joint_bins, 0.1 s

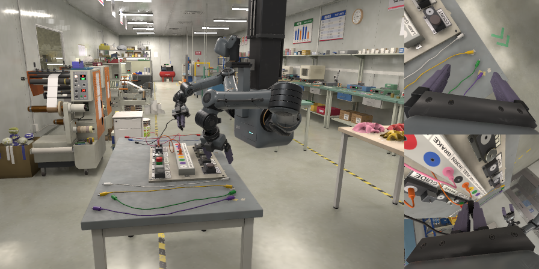R joints 44 125 -55 123 -39 58 71, 291 -420 1013, 19 71 -68, -80 51 31, 13. L joints 129 52 -116 127 -68 50 -157, 307 182 1000, -41 -28 -87, -57 82 0, 94. Torso joints 308. Base. Camera 815 1298 1408, -35 -91 -24, -93 36 1

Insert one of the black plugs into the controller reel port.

127 123 128 130 133 124 118 1 128 128 128 128 128 128 128 255 128 128 128 128
